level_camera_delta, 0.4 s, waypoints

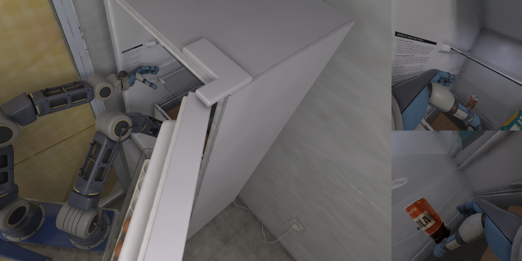R 155 990 781, 35 11 93, 94 0 -35, 81, tips 13 -10 103, 18 89 104, 3 90 105, -11 90 102. L -87 724 734, 96 27 1, 1 0 -100, 81, tips 13 10 103, 18 -89 104, 3 -89 105, -11 -90 102. Camera 1230, 8 82 56, 99 -10 0

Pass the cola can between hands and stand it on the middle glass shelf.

R514501524499500500498t500503501i500497501m500497500r500497500 L500500500
